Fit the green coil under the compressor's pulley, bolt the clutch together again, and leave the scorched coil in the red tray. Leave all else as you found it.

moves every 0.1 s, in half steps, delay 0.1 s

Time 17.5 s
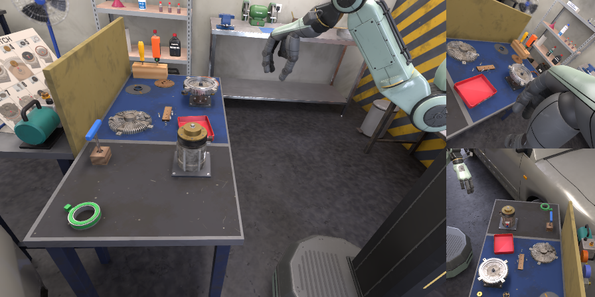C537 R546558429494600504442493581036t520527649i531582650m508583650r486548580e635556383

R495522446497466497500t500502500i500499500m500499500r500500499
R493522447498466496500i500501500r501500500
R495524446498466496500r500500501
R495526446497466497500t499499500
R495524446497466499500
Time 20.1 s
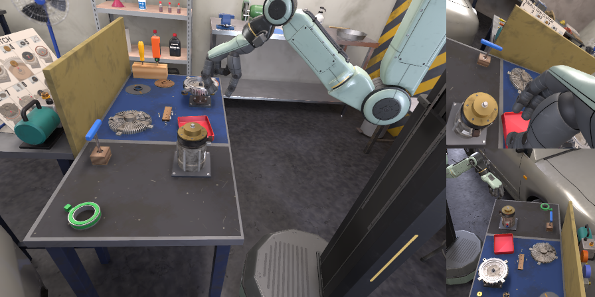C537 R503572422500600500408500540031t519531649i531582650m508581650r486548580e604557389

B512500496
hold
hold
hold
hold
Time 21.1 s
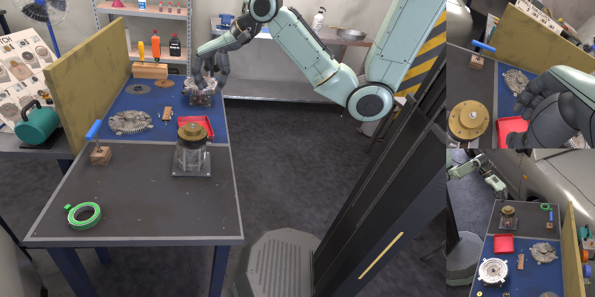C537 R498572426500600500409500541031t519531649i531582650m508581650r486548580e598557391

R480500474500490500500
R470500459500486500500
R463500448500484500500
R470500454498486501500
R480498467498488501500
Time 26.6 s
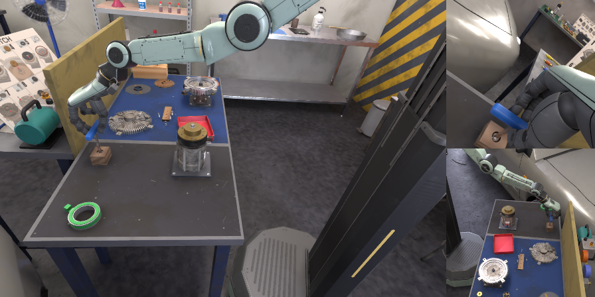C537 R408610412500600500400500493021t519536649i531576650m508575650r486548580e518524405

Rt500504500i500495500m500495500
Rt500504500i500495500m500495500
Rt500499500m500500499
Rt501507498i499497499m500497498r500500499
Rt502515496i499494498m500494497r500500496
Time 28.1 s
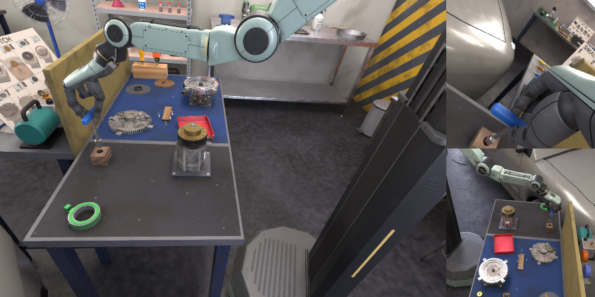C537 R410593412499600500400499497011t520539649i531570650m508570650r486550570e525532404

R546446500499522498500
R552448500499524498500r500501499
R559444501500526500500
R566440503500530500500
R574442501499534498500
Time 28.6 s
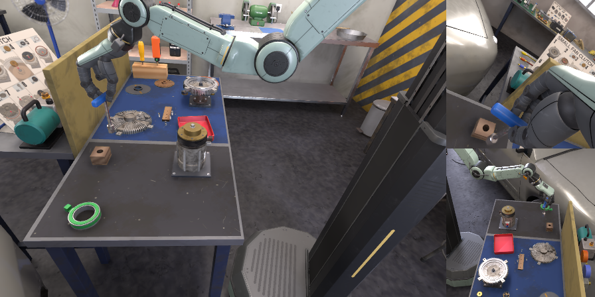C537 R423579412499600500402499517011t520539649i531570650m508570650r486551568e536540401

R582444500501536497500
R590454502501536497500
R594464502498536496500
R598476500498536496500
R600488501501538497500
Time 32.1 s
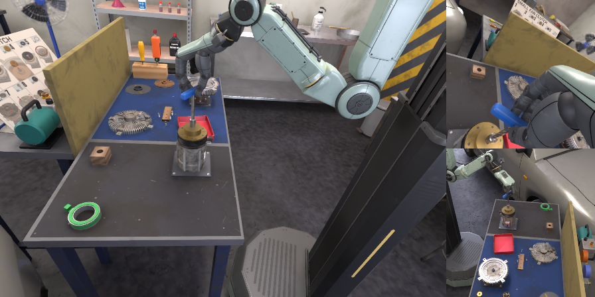C537 R485571413499600503410498543011t520540648i531570650m508570650r486551568e588556393

R500500500500436500500
R500500500500436500500
R501500502498440501500
R501498502498450501500
R500498500500464500500
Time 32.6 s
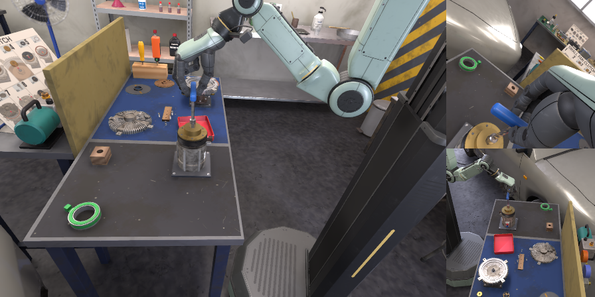C537 R485570413497600501401498486011t520540648i531570650m508570650r486551568e587556395

R500500500500480500500
hold
R502498499499500498500
hold
hold
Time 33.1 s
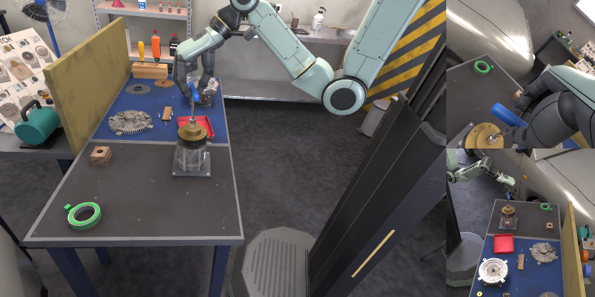C537 R485570413498600501404498473011t520540648i531570650m508570650r486551568e583556396

Rt501514496i499493497m500494497
Rt500505499i499498499m500498499
R500498500t500499500i500501500m499500500
Rm500501500
R500496500i500501500m500501500
R500494500t500500499i500501500m500501500
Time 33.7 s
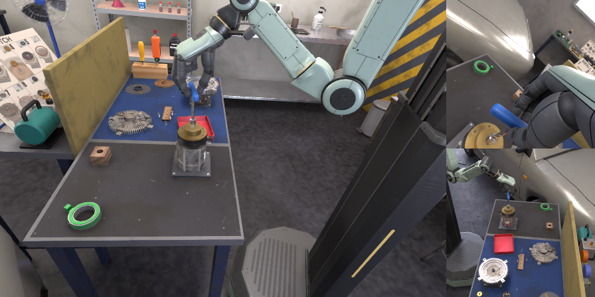C537 R485570413498600501404498473015t519537649i531571650m508571650r486551568e583556396

R500482500t500498500i500503500m500503500
R500470500t500499500i500498500m500498500r500497512
R492470492500502500500i500495500m500495500
R485478485499504503500
R479490476499506503500i500494500m500494500
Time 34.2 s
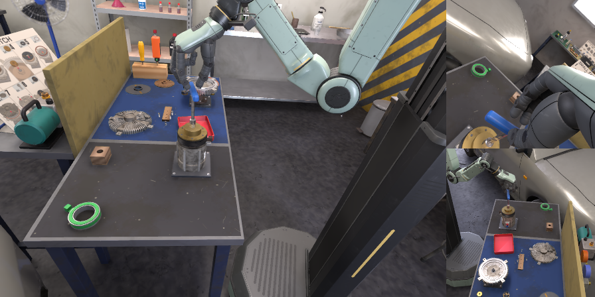C537 R484564412497600501403498474014t519536648i531570650m508570650r486548578e580556398

R476498473499506503500i500494500m500494500
R475502471499506503500i500494500m500494500
R475502471497508503500t500504500i499498499m500499499
R475504471497508503500t500501500i500498499m500498499
R479508476499506503500t500504500i500499500m500499500
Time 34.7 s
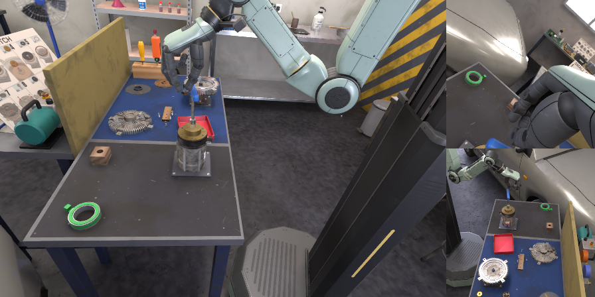C537 R477564404495600499402495481006t519538648i531562650m508563650r486548580e578556397

R494522485499504503500t500505500
R511532495
R529522503t500505500
R541506509t500505500
R541500511
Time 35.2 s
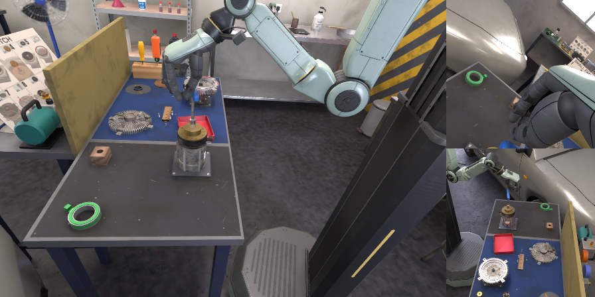C537 R481569403493600499402493484000t520545648i531562650m508562650r486548580e586556394

R537500511t500504500
R534500508500502500500t500504501
R534500509500504500500t500502499i499498499m500499499
R541500524500506500500t500506497i499496498m500497498r500500497
R544500542500508500500t500501499i500499499m500499499
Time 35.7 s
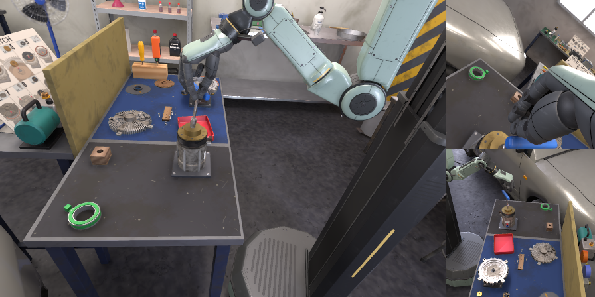C537 R490569405493600499401493486000t520549649i531562650m508562650r486548580e593557392

R527500558499508498500t500503499i500499499m500498499r500500497
R501500565501508497500i499498500r500501497
R470500558502510499500i499498500r500501497
R447502544502510499500
R435502516502510499500
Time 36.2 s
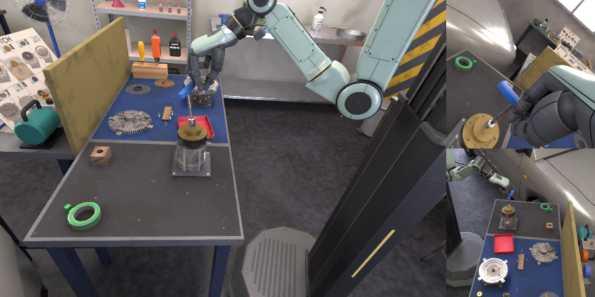C537 R490569420493600499400493494000t520549648i530561650m508561649r486549574e592557393

R436500488500510500500r500500499
R449498461500508500500
R467498442501508502500
R495498435501510502500
R521498437500510500500
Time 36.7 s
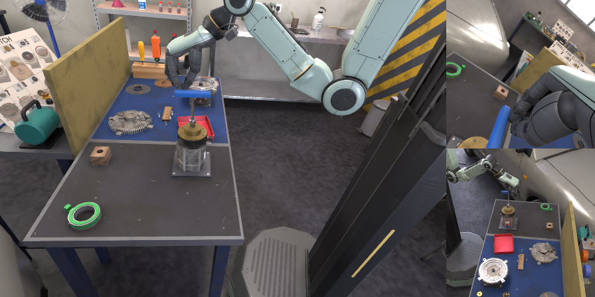C537 R477569413494600500400494503000t520549648i530561650m508561649r486549573e583556396

R545498453500508500500
R563500476500508500500t501506499i499497499m499497499
R565500505498510501500t501510497i499496498m499496498r500501498
R558500530498508501500r500501497
R537502552500508500500r500501497
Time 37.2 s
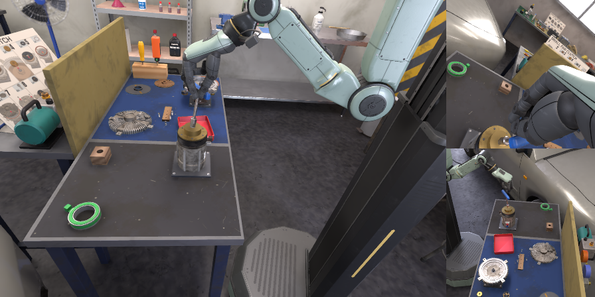C537 R491569406493600501401493512000t519550648i530561650m508561649r486550572e597556392

R515502563502508499500t501508497i499495498r500501497
R496500554499508498500r500501497
R488502538499506498500t500501500i500499500m500499500
R488500518r500500501
R496500506r500499503
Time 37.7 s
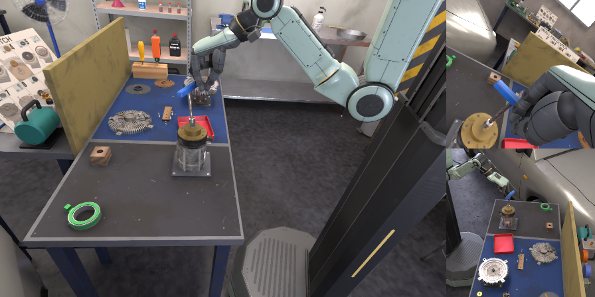C537 R493569419493600501402493518000t519550648i531561650m508561650r486551568e597556391

Rr500499504
Rr500499503
Rr500499502
hold
Rr500500501
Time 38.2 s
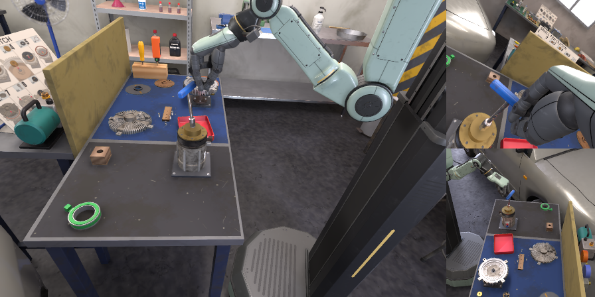C537 R493569419493600501402493518000t519549649i531562650m508561650r486550572e597556391

Rr500500501
hold
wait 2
R500486500
R497472499
R481474495
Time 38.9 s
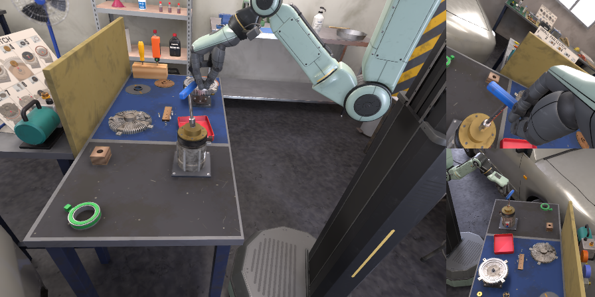C537 R493567419493600501402493518000t519549649i531562650m508561650r486550573e596556391

R460484488
R440494482
R424498478
R421500477
R430504477
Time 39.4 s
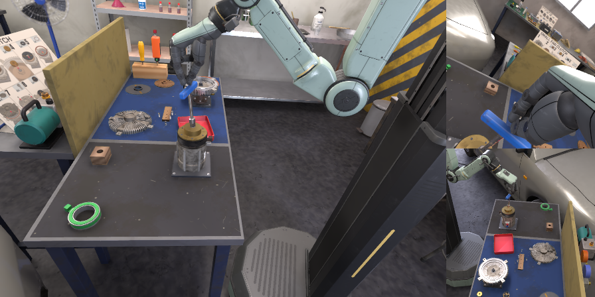C537 R478564415494600501402494518000t519549649i531562650m508561650r486550573e583556395

R460520482
R494532485
R524524484
R537508480
R538502477
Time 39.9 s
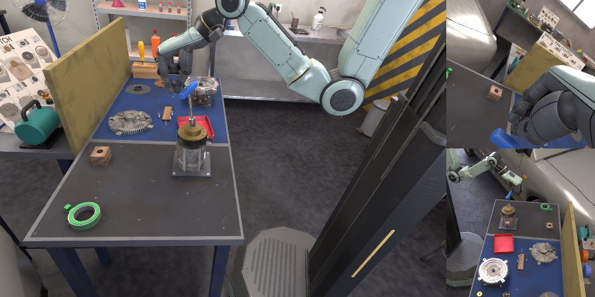C537 R474569410494600501402494518000t519549649i531562650m508561650r486550573e580556395

R533500480
R529500481500502500500r500500501
R530502483500504500500
R546500490500506500500
R560498499500508500500
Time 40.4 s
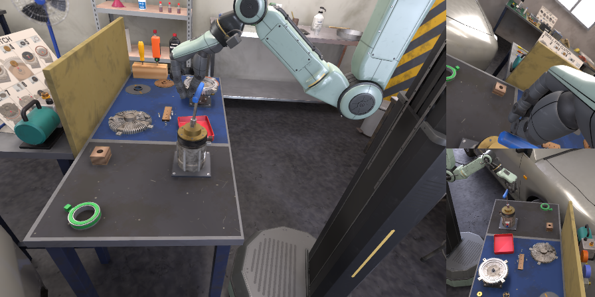C537 R485569405493600502402493521000t519549649i531562650m508561650r486550574e593557393

R560500520499510498500
R546500543499510498500
R521500561500510500500i499498499
R497502566502510499500
R469502556501510497500
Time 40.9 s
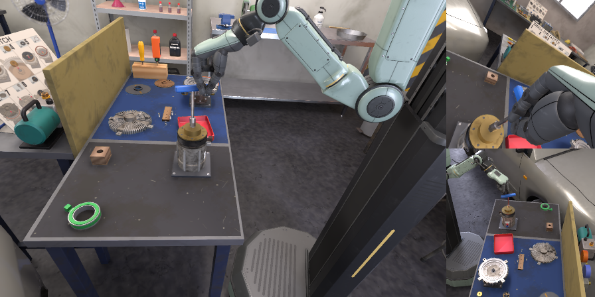C537 R494568415493600502404493529000t519549649i531561650m508561650r486550574e601556391

R448500541499510498500
R437500515500508500500
R437500489502508499500
R449498461503510501500
R465498443501510502500
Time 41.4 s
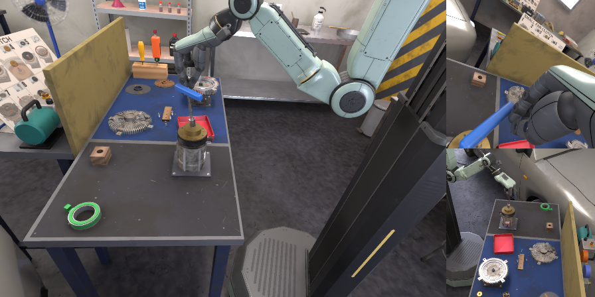C537 R480569420495600502407494537000t519549649i530561650m508561650r486550574e587556394

R493500438501508502500
R518498438500508500500
R543500452500510500500
R560500473498510501500
R565500501498508501500
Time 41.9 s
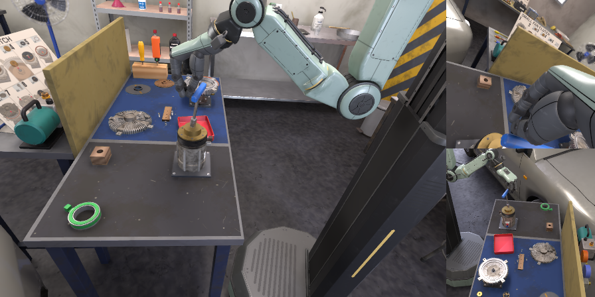C537 R483569405494600504411493545000t519549649i530561650m508561650r486550574e589556393

R559500523500508500500
R540500533499508498500i500496499m500496499
R521498530499506498500i500499500m500499499
R508484518
R500470506t500502499
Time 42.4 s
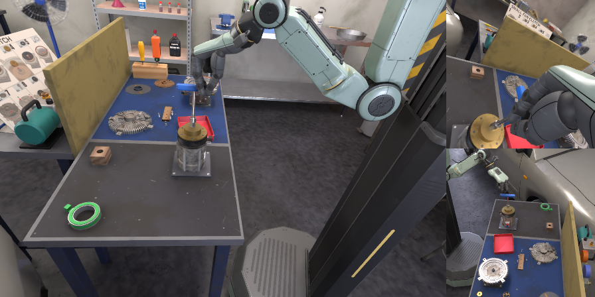C537 R495568411494600503414493551000t519549649i531561650m508561650r486550574e601556392

R494468502499508498500t500497500i500505500m500505500r500499501
R491474504499518498500t500487500i501512501m500514500r500499504
R485488506499528498500t500481501i501517501m500518501r500499505
R482498510497534497500t500484500i500515499m500516500
R480500510497536497500i499511499
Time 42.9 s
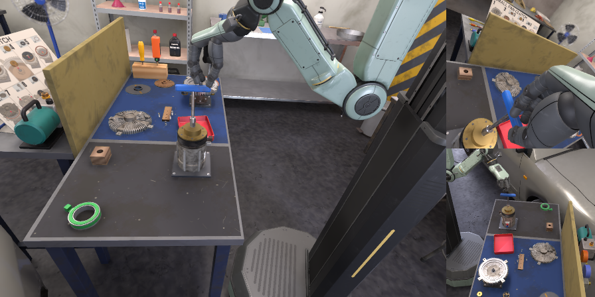C537 R493562412496600503424495564021t519535649i532575651m508576650r486548579e592557393

R480500510498538496500m500504500
R480502508498538496500
R482502508497536497500
R482502510497534497500
R484500509499532498500
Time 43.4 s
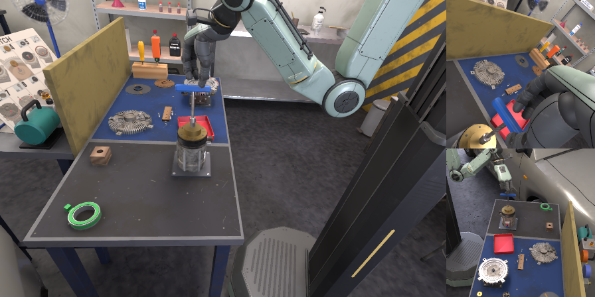C537 R488562415499600501451499587034t519530649i530583650m508582650r486548579e578556392

R488500507499524498500
R492500506499516498500
hold
R500500500500502500500
hold
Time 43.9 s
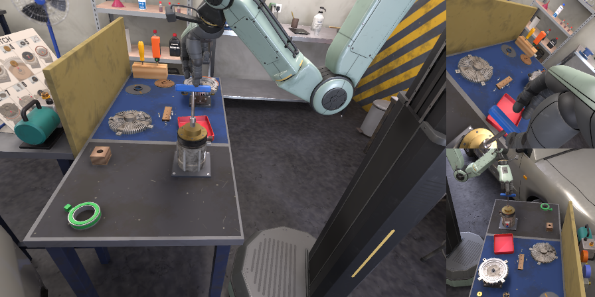C537 R485562416500600500466500594034t519530649i530583650m508582650r486548579e570554392

hold
R499506503500506500500
R499514507500512500500
R499522507500518500500
R499530503500520500500t500502500i500499500m500498500
R500528500500518500500t500506500i500496500m500495500
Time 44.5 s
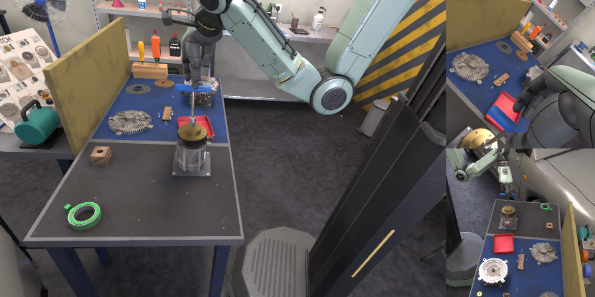C537 R485565417500600500474500597034t519530649i530583650m508582650r486548579e569554392

R502522499500512500500m500495500
R501512497500506500500i500495500m500495500
R502504495500500500500t500504500i500495500m500495500
R501500491500496500500m500495500
R501500487500494500500t500503500i500495500m500495500
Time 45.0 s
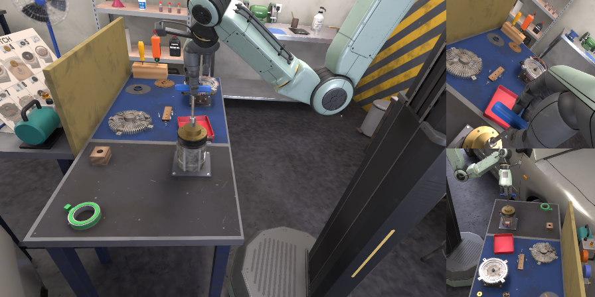C537 R485570416500600500483500599021t520536649i530577650m508576650r486548579e570554392

R502500484500494500500t500504500i500495500m500495500
R501500487500496500500t500504500i500495500m500495500
R501500491t499500500i500499500m500499500
Rt500508498i500497499m500497498r500500499
R500500500t501515495i499494498m500494497r500500496
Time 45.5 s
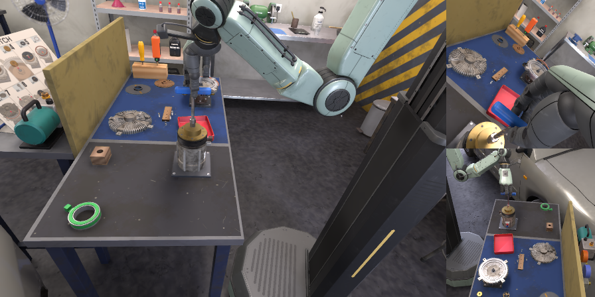C537 R486570413500600500479500598014t520538649i531572650m508570651r486548579e571554391

Rt502520493i499492497m499492496
Ri498492497r500500496
Rt502519494i498490497m499490496r500500497
R500498500500496500500r500500497
R500498500500486500500r500501497
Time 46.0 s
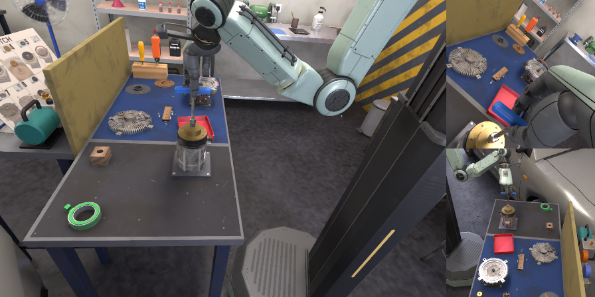C537 R486570413500600500479500598012t520540648i530572650m508570650r486549574e571554391

R500500500500474500500
R503500501500460500500r500501497
R502500499500448500500
R502500499498442501500r500501497
R500498500498442501500
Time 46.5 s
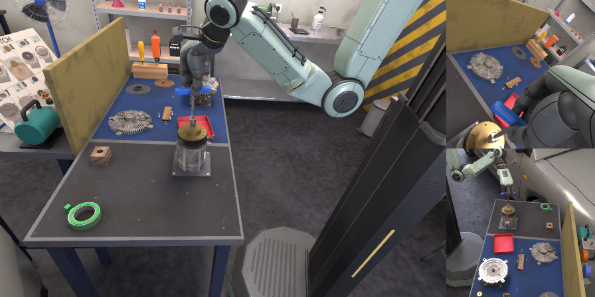C537 R486570413501600500451500587011t520540648i530571650m508569650r486550570e578556392

R500498500500442500500
R500500500500442500500r500501499
R501500502498442501500
R503498501498442501500
R502500499498442501500
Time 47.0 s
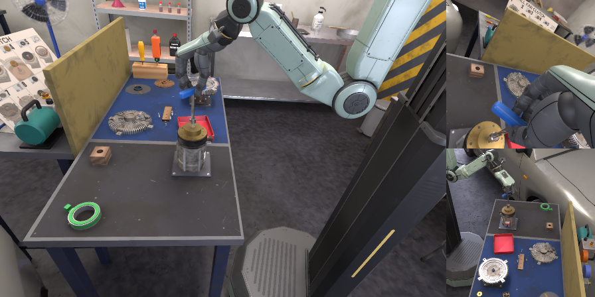C537 R485570413501600500412501548011t520540648i530571650m508569650r486551568e587556393

R500500500500442500500
R500500500500442500500
R500500500500442500500
R501500502500442500500
R501500502498442501500
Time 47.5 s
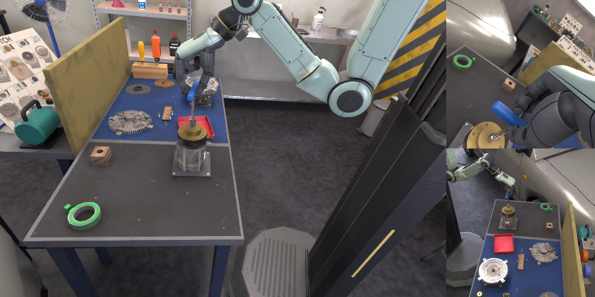C537 R486570413500600501400500494011t520540648i530571650m508569650r486551568e585556395

R500498500497442499500
R500500500499442498500
R498500501499442498500
R500500500499444498500
R501500502500454500500
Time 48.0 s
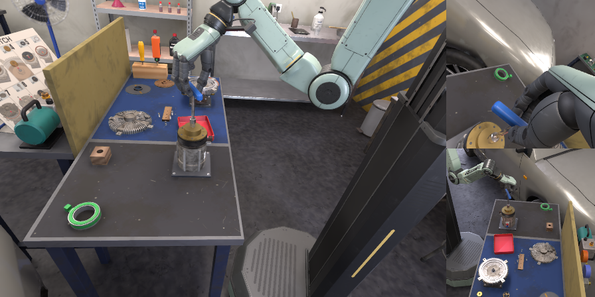C537 R485570413500600500422500438011t520540648i530571650m508569650r486551568e572554403

R501498502500468500500
R500498500499482498500
R500500500
hold
hold
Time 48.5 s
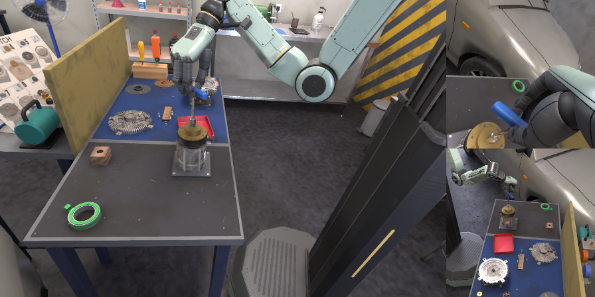C537 R486570413500600499436500423011t520540648i530571650m508569650r486551568e568553405

R500488500
R500476500
R494470500501502502500
R485474500501504502500
R462484498499510503500
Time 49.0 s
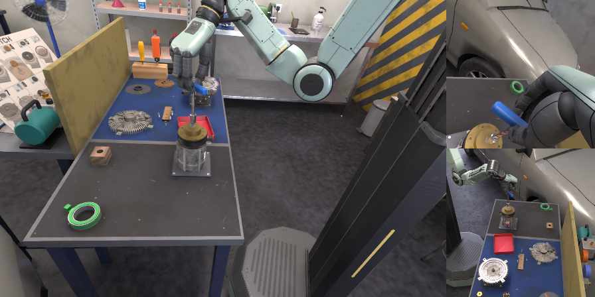C537 R485566413500600500436500423011t520540648i530571650m508569650r486551568e566553406

R438494498497516503500
R416498501498520505500
R403502502498524505500
R399506501497526508500
R400510499498526510500
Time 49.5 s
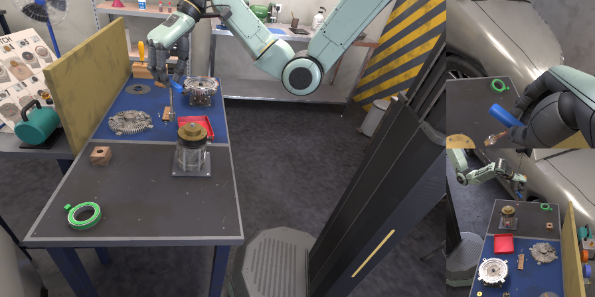C537 R467564413497600498425497434011t520540649i530571650m508570650r486551568e557549408

R402520500498528510500
R407532500498528510500
R411544500498528510500
R415554499498526512500
R419564499498526512500t500519494
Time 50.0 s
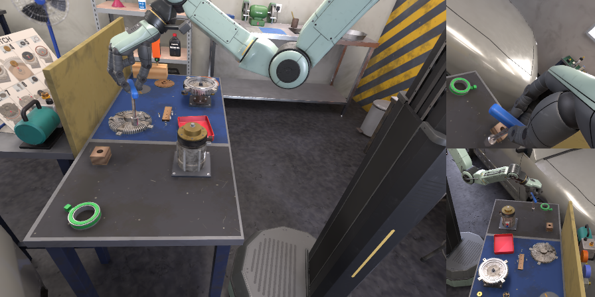C537 R440571413490599497411490455011t520540649i530571650m508570650r486551568e548546407

R426570500498526510500
R428568500498526510500
R431568501498526510500
R446562501499520509500
R465554499500514506500
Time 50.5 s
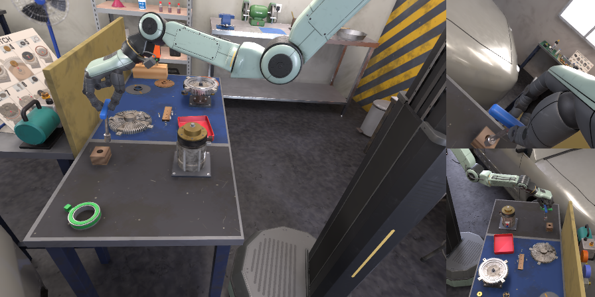C537 R419590412483598497404483478011t520540649i530571650m508570650r486551568e540542405

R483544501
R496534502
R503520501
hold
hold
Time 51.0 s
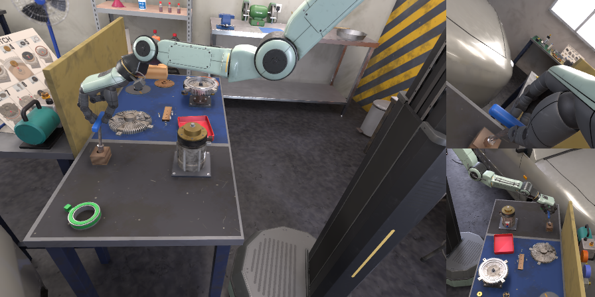C537 R414600413480598498403480484011t520540648i530571650m508570650r486551568e537540405

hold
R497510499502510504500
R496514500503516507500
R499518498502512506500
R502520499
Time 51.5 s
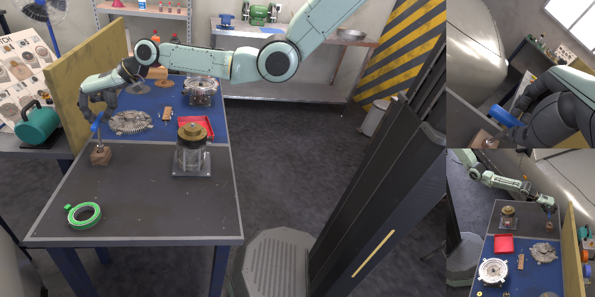C537 R413600413477597500403477489011t519540648i530571650m508570650r486551568e539541404

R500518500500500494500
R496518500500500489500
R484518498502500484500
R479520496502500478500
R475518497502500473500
